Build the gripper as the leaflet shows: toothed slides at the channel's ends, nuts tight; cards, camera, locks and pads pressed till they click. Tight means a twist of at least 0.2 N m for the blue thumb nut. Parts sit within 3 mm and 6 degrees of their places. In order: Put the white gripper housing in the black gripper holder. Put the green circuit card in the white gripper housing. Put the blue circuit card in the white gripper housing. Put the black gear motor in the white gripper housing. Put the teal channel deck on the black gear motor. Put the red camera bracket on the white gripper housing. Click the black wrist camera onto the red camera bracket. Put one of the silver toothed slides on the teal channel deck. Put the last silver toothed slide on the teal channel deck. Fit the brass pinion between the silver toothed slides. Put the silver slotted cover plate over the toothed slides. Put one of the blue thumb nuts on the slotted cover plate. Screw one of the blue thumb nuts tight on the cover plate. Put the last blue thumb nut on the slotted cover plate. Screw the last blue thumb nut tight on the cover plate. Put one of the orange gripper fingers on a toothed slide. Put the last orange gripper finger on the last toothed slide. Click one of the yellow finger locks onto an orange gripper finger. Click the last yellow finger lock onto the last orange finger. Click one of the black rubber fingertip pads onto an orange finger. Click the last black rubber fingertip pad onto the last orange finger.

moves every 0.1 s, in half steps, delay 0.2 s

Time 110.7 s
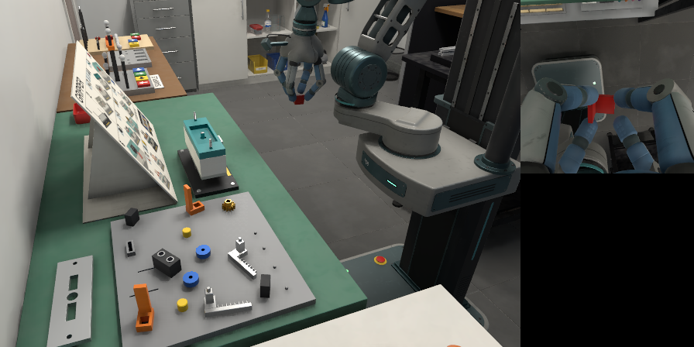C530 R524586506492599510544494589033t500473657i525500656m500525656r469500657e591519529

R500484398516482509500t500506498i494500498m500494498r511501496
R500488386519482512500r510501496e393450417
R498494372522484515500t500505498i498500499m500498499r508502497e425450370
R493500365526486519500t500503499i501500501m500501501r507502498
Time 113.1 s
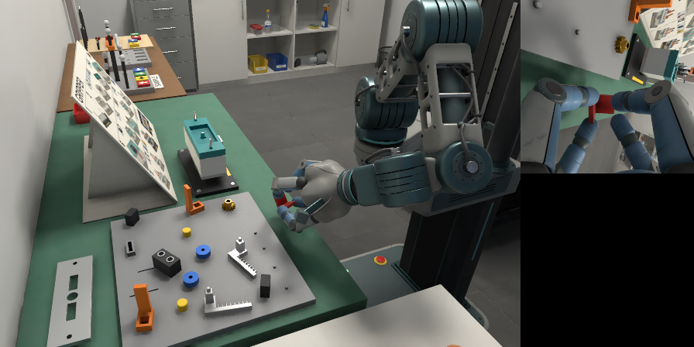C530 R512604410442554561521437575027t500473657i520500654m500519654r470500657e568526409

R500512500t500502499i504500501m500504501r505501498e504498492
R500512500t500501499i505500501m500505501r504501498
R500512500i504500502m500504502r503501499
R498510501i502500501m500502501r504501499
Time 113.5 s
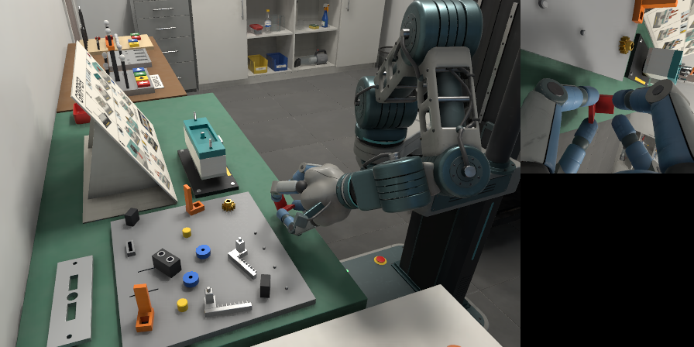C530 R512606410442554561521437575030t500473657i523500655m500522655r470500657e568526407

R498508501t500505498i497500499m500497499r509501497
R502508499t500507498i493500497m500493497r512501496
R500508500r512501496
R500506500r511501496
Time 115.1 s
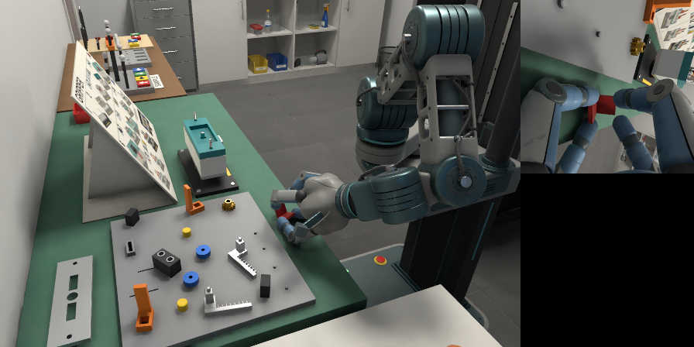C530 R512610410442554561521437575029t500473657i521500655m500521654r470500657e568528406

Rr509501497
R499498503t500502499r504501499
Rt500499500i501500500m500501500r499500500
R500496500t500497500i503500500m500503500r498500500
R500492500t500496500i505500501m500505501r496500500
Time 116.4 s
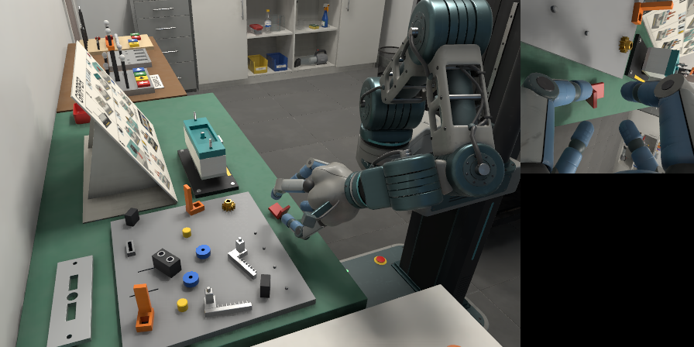C530 R515603407442554561520438575053t500463657i535500657m500535657r463500657e570526407

hold
R501498502492500494500
R500496506482500485500
R499492515469502471500
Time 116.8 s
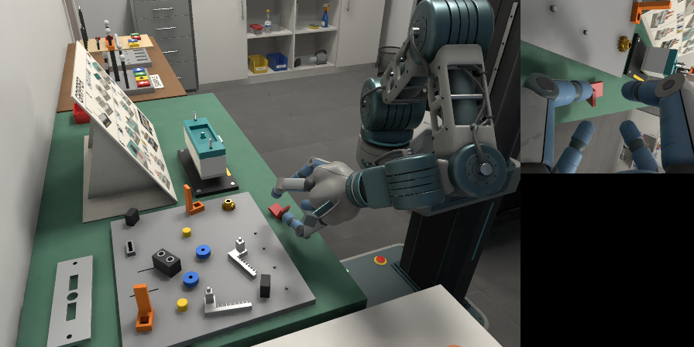C530 R515603407442554561521437575053t500464657i536500657m500536657r463500657e571526407

R500492519458502458500
R502492523452502453500
R502492523449502452500
R503492520452502453500
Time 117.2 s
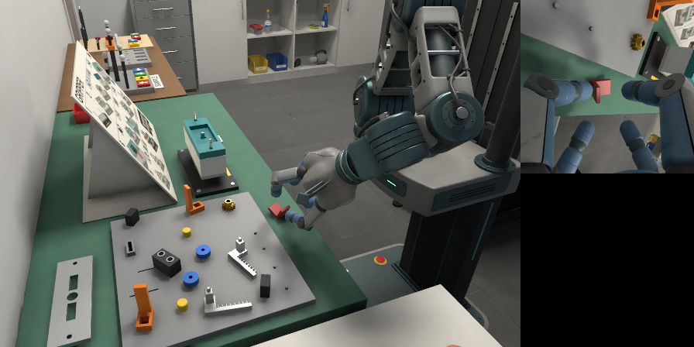C530 R515602409457579545509454589053t500464657i536500657m500536657r463500657e562512434

R503492520455502456500e480480632
R501492516462502463500
R502494512468502469500
R500496511475502477500
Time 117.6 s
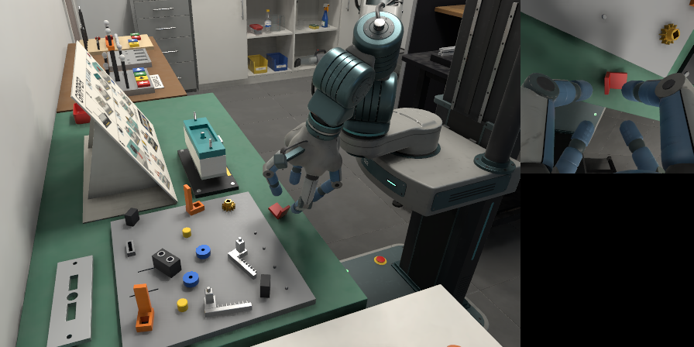C530 R517602413485597516500484599053t500464657i536500657m500536657r463500657e557507461

R499500509481502483500
R499516504
R500532500496500495500
R499534498
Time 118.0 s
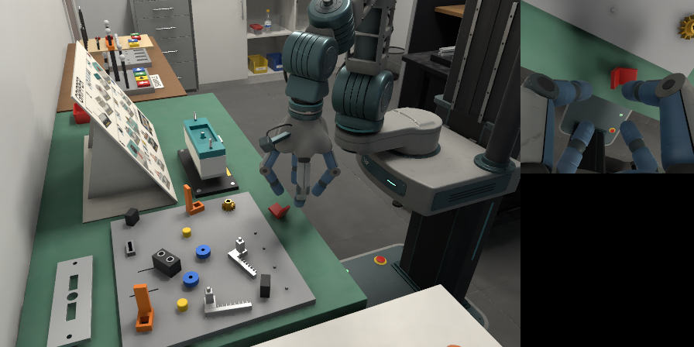C530 R517601414499600501500499600053t500464657i536500657m500536657r463500657e556507468

R500528500
R504520499
R506512494
R509504490
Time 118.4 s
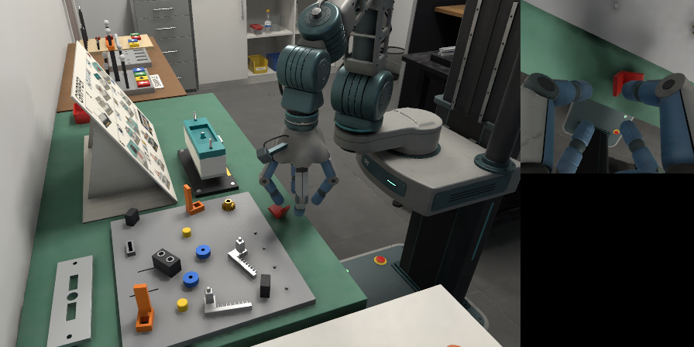C530 R518608414500600500500500600053t500464657i536500657m500536657r463500657e554507465

R509500490
R509500490
R509502490
R509504490
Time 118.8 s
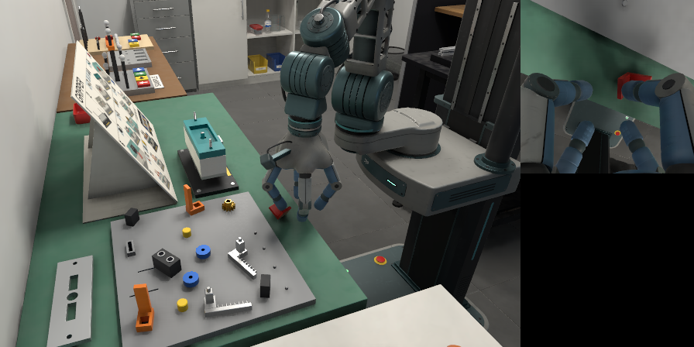C530 R519609412500600500500500600053t500464657i536500657m500536657r463500657e554507464

R510504492
R510506492
R508506493
R507502491
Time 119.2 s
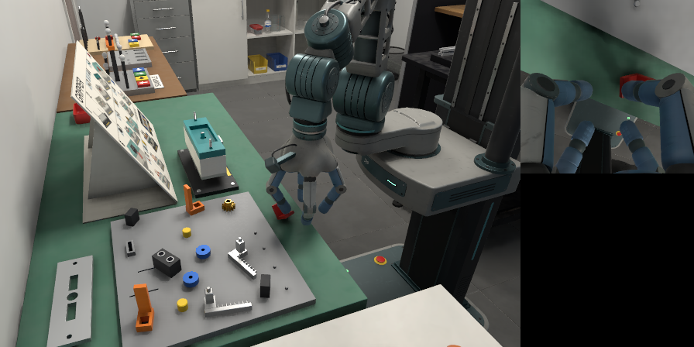C530 R521610410500600500500500600053t500464657i536500657m500536657r463500657e555507462

R506494494
R503480497
R500468500
R499460503
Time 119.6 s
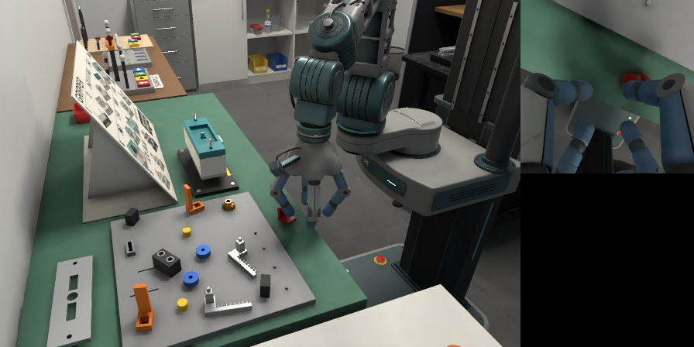C530 R523609409500600500500500600053t500464657i536500657m500536657r463500657e555507462

R495458504499500498500
R486470507489500487500
R474486509476500474500
R465496514463500462500
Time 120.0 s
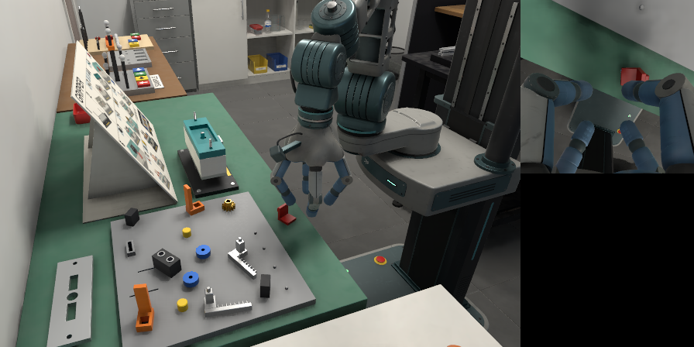C530 R522601409501600498500502600053t500464657i536500657m500536657r463500657e556507466

R461496516454500454500
R457494517451500451500
R457496517451500451500
R463502515457500456500
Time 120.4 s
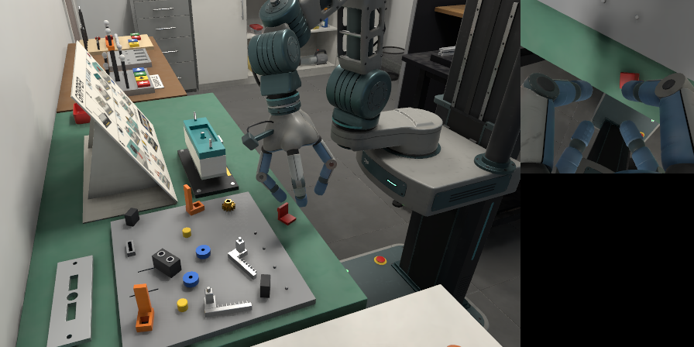C530 R516600411527593473503527596053t500464657i536500657m500536657r463500657e541509470

R470508512464502464500
R483514506478502478500
R494518502
hold
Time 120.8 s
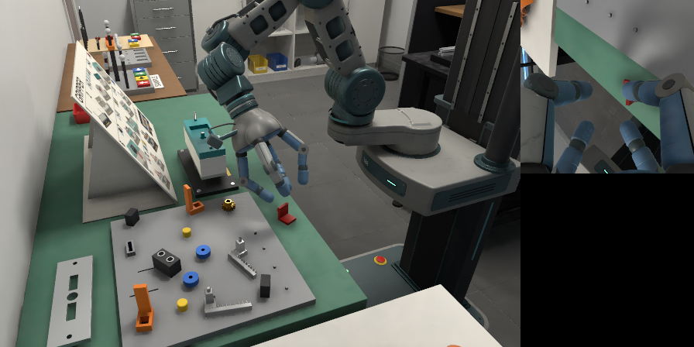C530 R510599413548574452513548587053t500464657i536500657m500536657r463500657e523516473

hold
R500500500
hold
hold
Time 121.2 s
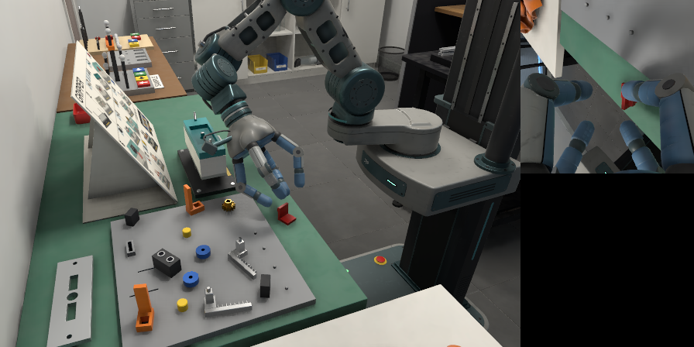C530 R509601413550570449515551585053t500464657i536500657m500536657r463500657e519518474

R505512496
R507522491
R511524490
R509520490
R508514493
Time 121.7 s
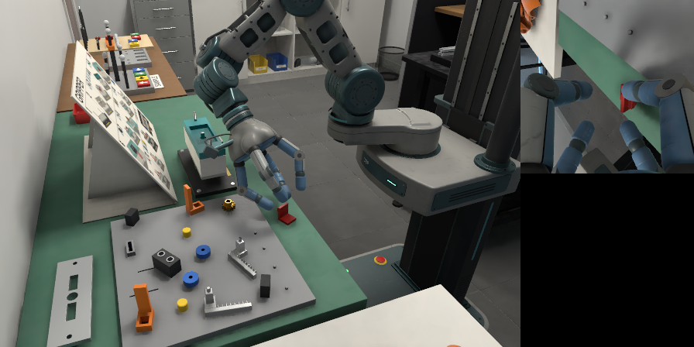C530 R510604412551569449515551585053t500464657i536500657m500536657r463500657e518519473

R506510494
R505506496
R503504497
hold
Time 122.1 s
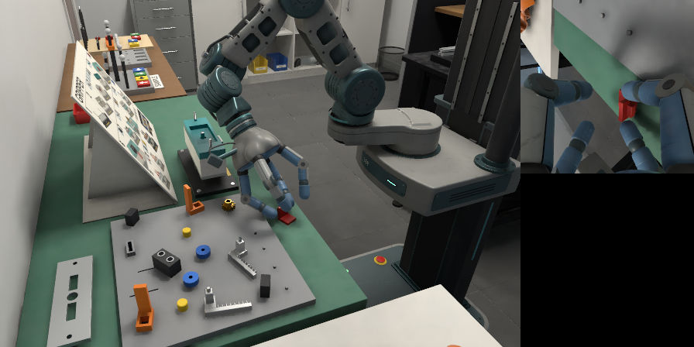C530 R512607411551569449515551585053t500464657i536500657m500536657r463500657e518519472

hold
Rt500505500i496500500m500496500r505500500
hold
Rt500505500i496500500m500496500r505500500
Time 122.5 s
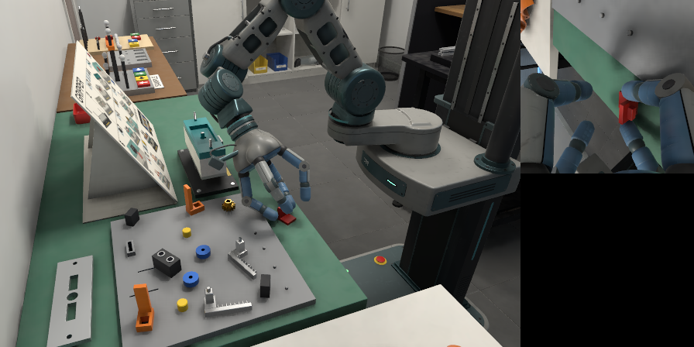C530 R512608410550570449515551585051t500465657i535500657m500535657r464500657e518519471

Rt500505500i496500500m500496500r505500500
Rt500505500i496500500m500496500r505500500
Rt500503500i496500500m500496500
Rt500501499i498500499m500498499r502500499
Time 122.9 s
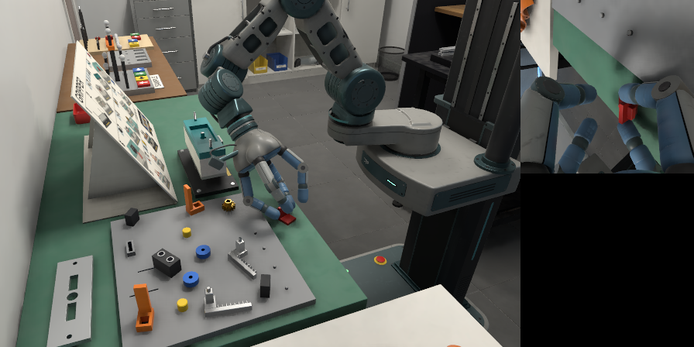C530 R512608410550570449515551585040t500472657i531500657m500531657r471500657e518519471

Rt500504498i492500497m500491497r508500497
Rt500508496i485500493m500485493r514500493
Rt500510495i481500491m500481491r517500492
Ri481500492m500482492
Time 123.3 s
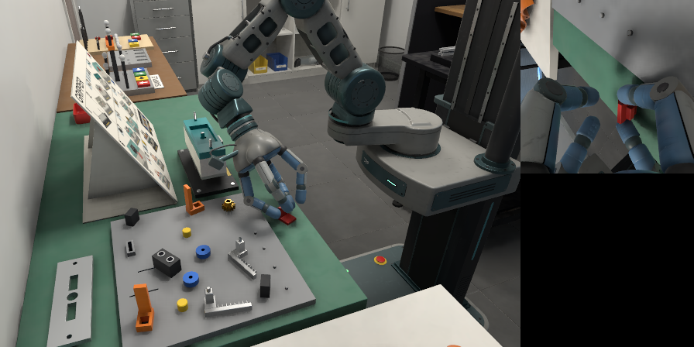C530 R512608410550570449515551585032t500477655i528500656m500528657r479500654e518519471

Ri482500492m500482492r506500497
Rt500501500r501500500
Ri483500493m500483493r499500501
Rt500498502i485500494m500485494r497500502
Rt500491503i494500497m500494497r488500504
Rt500484505i504500501m500505501r479500507
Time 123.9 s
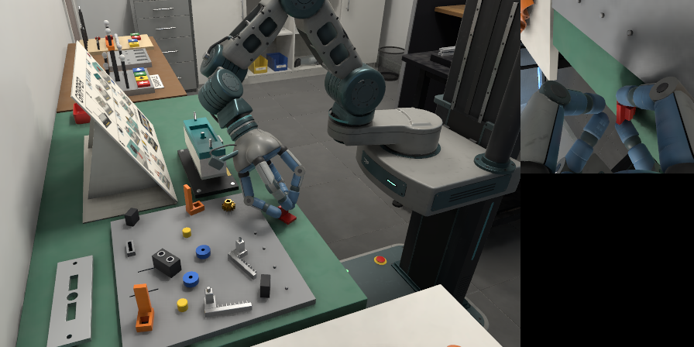C530 R512608410550570449515551585025t500483652i528500656m500528656r489500650e518519471

Rt500483504i508500501m500508501r478500506
Ri508500501m500508501
Ri506500501r492500502
Rt500499500i502500500m500502500
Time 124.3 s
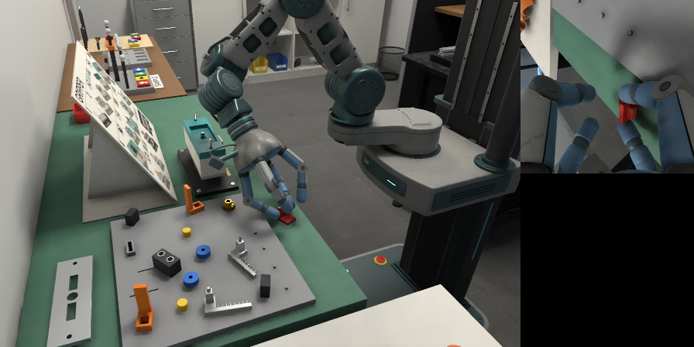C530 R512608410550570449515551585050t500465657i534500657m500534657r467500657e518519471

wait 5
R502500499502500499500
R504500499
hold
hold
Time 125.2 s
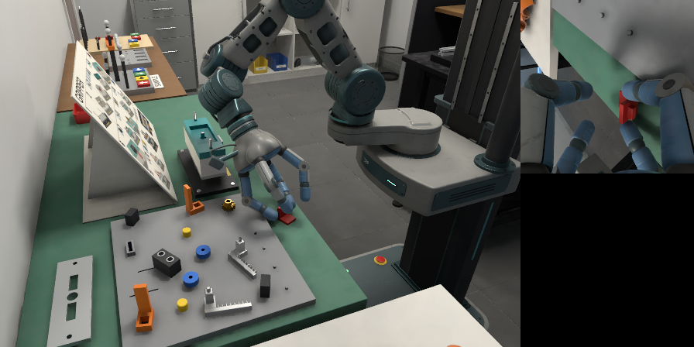C530 R512608410551570449515550585053t500464657i536500657m500536657r464500658e518519471

Rt500505500i496500500m500495500r505500500
hold
Rt500505500i496500500r505500500
Rt500505500i496500500m500495500r505500500
